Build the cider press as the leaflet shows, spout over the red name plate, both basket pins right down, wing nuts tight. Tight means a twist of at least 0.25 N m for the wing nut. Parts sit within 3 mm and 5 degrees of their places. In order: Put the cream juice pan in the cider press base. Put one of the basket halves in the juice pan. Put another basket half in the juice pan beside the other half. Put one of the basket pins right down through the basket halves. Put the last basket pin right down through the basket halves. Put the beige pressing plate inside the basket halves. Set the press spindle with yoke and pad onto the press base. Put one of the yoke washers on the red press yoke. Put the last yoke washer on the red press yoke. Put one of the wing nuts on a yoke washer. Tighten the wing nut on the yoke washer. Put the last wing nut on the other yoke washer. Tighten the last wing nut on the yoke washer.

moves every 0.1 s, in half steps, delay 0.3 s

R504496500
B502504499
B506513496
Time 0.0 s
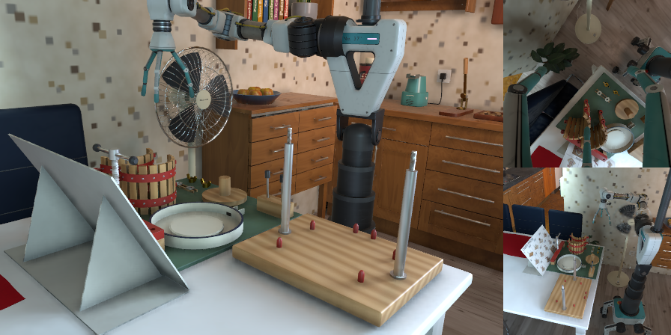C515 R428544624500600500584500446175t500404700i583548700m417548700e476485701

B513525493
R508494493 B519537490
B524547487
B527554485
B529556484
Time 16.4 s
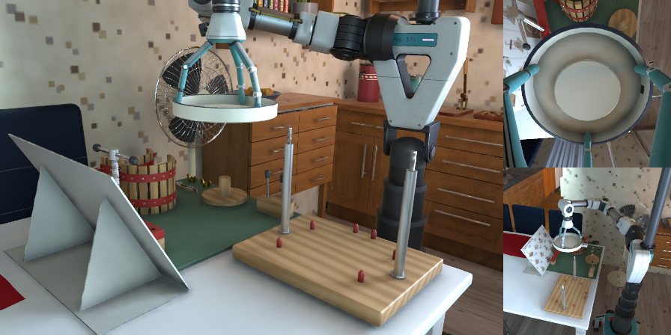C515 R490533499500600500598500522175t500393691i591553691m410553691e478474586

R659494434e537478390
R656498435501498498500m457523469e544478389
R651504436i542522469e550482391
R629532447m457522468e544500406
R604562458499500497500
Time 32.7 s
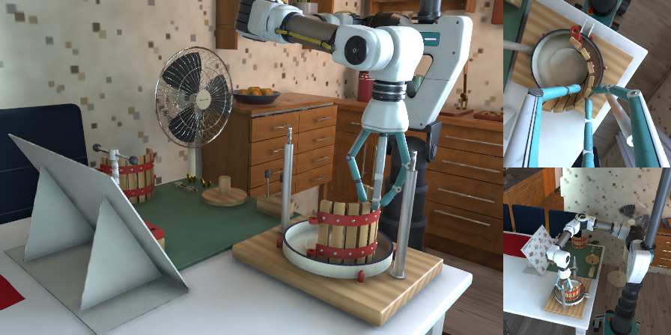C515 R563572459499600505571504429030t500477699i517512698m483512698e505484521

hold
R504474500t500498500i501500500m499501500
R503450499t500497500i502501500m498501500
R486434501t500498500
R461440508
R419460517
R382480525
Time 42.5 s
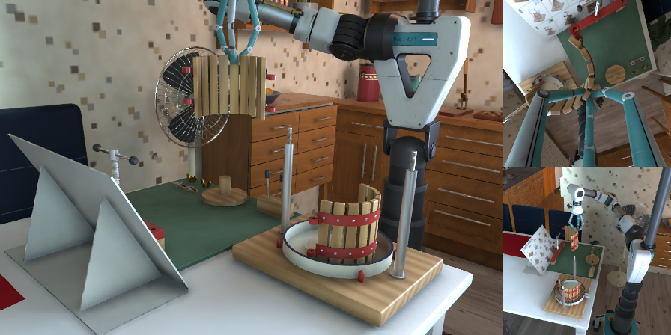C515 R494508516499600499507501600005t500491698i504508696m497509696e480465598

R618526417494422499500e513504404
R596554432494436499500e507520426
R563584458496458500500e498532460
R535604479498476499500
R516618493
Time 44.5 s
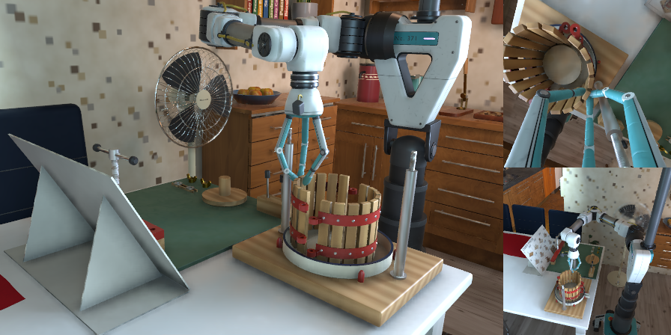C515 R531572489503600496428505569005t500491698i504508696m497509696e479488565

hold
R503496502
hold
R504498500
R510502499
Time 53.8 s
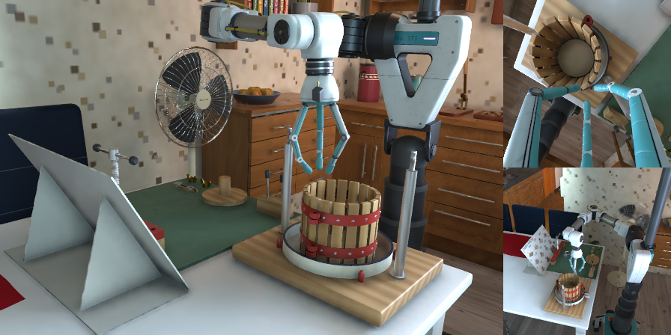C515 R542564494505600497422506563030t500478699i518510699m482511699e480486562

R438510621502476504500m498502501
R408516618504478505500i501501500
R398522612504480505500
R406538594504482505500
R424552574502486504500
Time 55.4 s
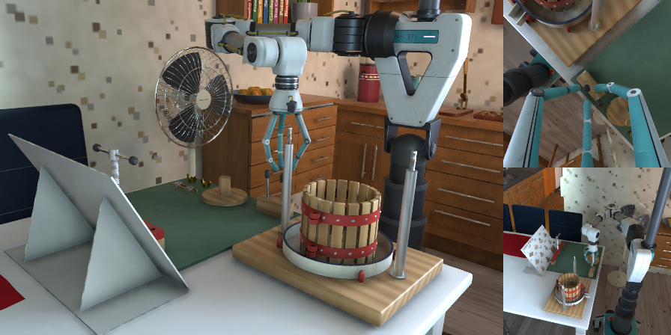C515 R523577536500600500408500539031t500478700i519511699m481511700e478493611

R502520501
hold
R504502500
Rt500504500i498499500m502498500
Rt500506500i496498500m504497500
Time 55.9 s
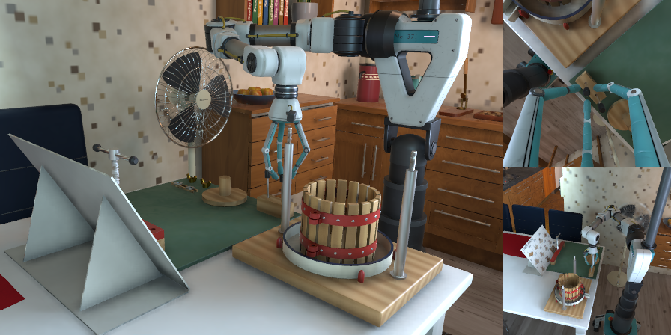C515 R523583537500600500408500539031t500478700i519511699m481511700e478495611

Rm504497500
Rt500506500i496498500m504497500
Rt500506500i496497500m504498500
Rt500506500i496497500m504498500
Rt500506500i496498500m505498500
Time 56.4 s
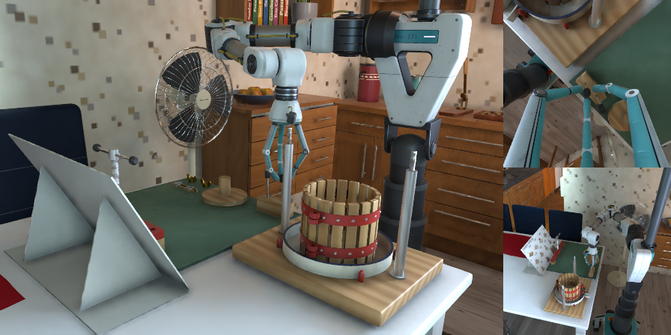C515 R523584537500600500408500539022t500483700i516509699m485509700e478495611

Rt500506500i496498500m505497500
Rt500504498i496498498m504497498
Rt500507496i490494495m510493495
Rt500511494i484490492m516490492
Rt500512495i484491494
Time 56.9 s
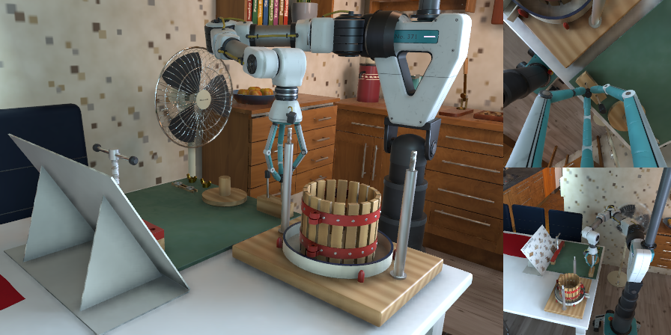C515 R523584537500600500408500539012t500491700i512507700m489507700e478495611

R503494499i485492494
R503480499
R503464499
R503450499
R502444501
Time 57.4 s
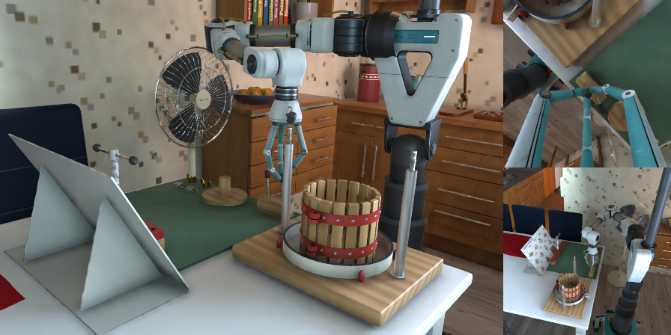C515 R523584537500600500408500539009t500492699i511506699m489506699e478495611

R502446501
R503454502
R503468499
hold
Rm517492493
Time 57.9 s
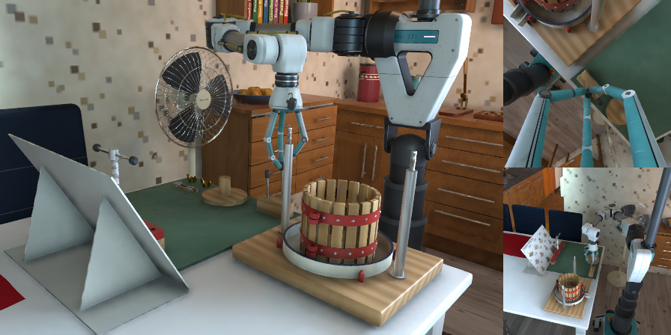C515 R523575537500600500408500539009t500492699i511506699m489506699e478493612

hold
hold
R511478493499498502500
R522456481499496502500
R534426457499494502500e490466444
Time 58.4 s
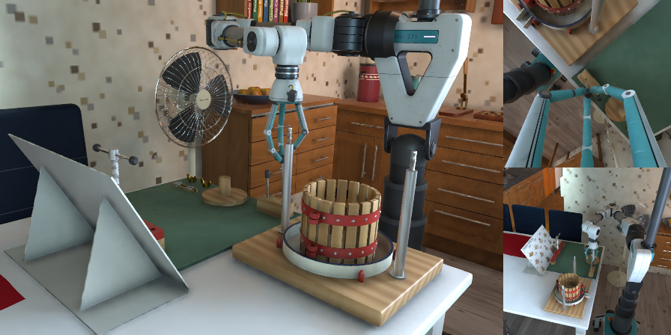C515 R523571537500600500408500539009t500492698i511506699m489506699e478492612

R542408434501494503500
R545398408501492503500
R546400390501492503500t500510497i484493494m516491493
R541410374501492503500e512444360
R535422366501492503500
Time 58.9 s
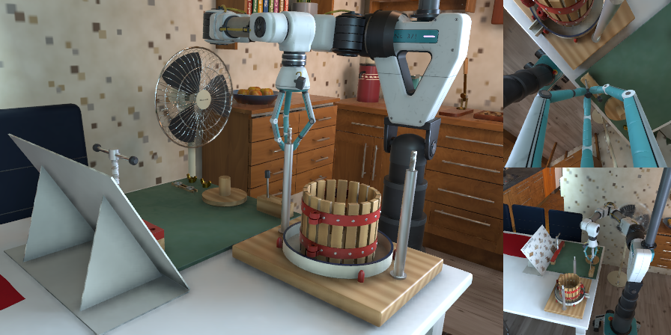C515 R527561531499600500407499536009t500492698i511506699m489507699e477487602

R527438355500492504500
R519454348498492503500
R512470344498492503500
R506482343498492503500
R503490343498492503500
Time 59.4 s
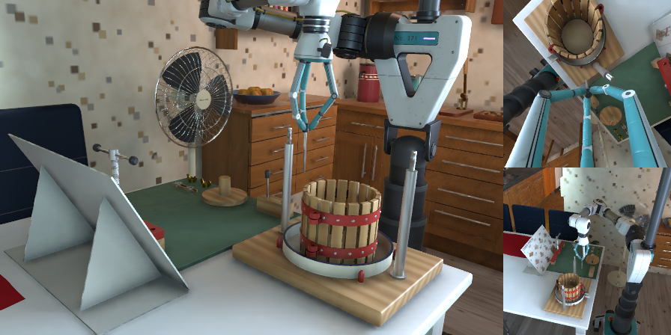C515 R534542504497600501405497530009t500492699i510506699m489506699e480475570

R502498347498492503500e556494396
R501516368498492503500
R500532394
R500548436
R498550467497498501500
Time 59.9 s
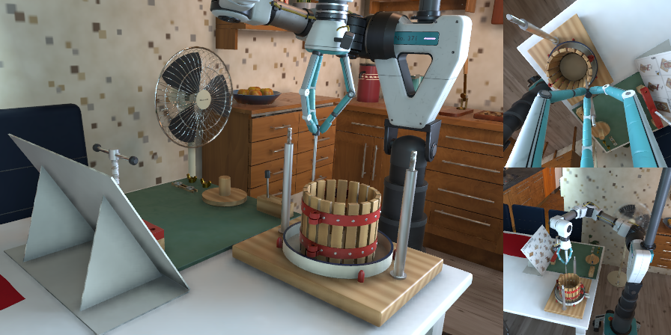C515 R535538469495600501403495525009t500492699i510506699m489506699e491473543

R499536490
hold
hold
R504498500499500502500
R504498500
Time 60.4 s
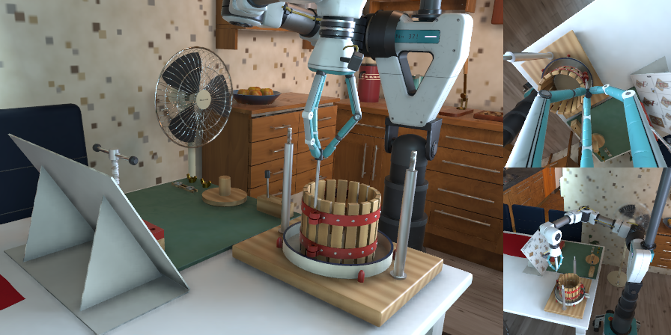C515 R534547455494600501403494522009t500492699i510506699m489506699e497476533

hold
Ri484493494m517492493
hold
hold
R503500502
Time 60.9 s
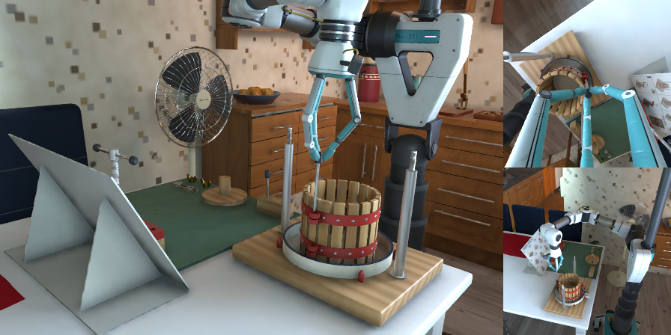C515 R534548455494600500403494522009t500492699i510506699m489506699e496477533

R502504504498500499500
R502508504
R501510503
R503510502
R504512500
R504512500
R503512499
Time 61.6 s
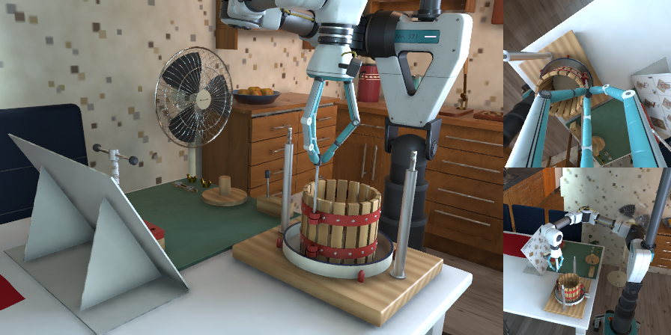C515 R534549455494600499403495522009t500492699i510506699m489506699e496477534

R503512499
R502512501
R503512502
R503512502
R504512500
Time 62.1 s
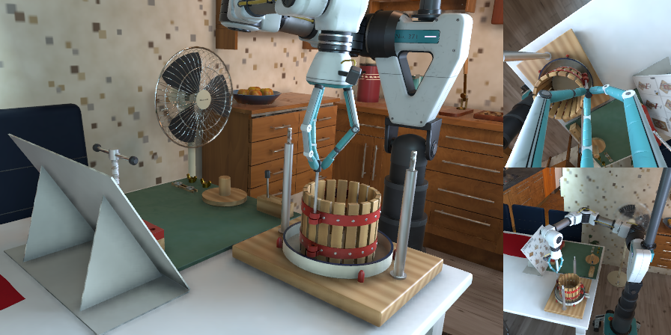C515 R534552455494600499403495522009t500492699i510506699m489506699e496479533

R503512499t500509497m518492492
R503512499
R502512501
R503512502
R503512502
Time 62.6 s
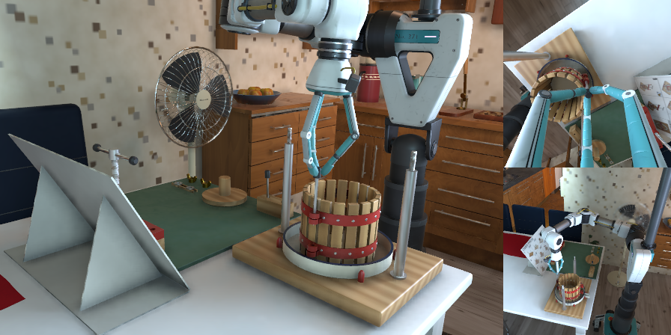C515 R534556455494600499403495522009t500492699i511506699m489506699e495480533

R504510500
R503510499
R503510499
R502512501
R502512501
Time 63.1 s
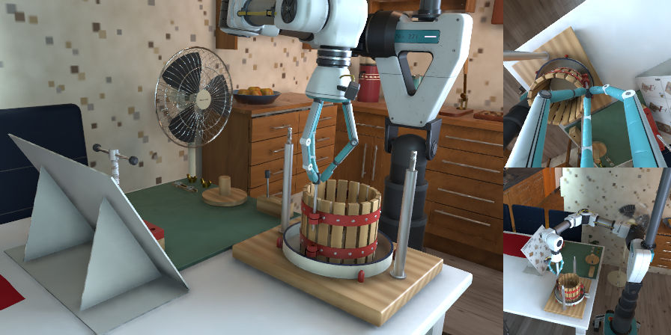C515 R534559455494600499403495522009t500492699i511506699m489507699e495482533

R503512502
R504512500
R504512500
R503512499
R502512501
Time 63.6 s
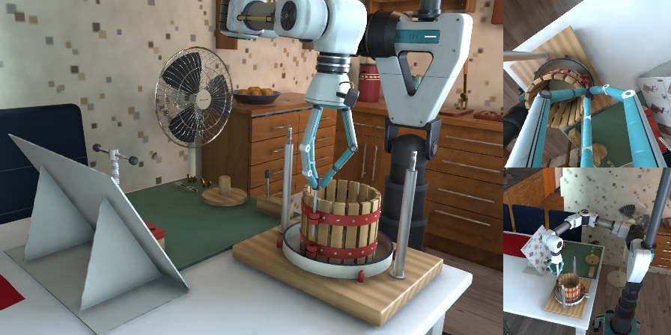C515 R534561455494600499403495522009t500492699i511506699m489507699e495484533

R502512501
R503512502
R504512500
R504512500
R503512499
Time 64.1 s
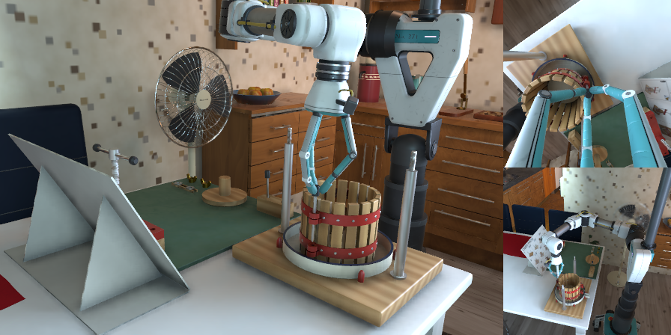C515 R534565455494600499403495522009t500492699i511506699m489507699e495485533

R502512501
R502512501
R502512501
R503510499
R503510499
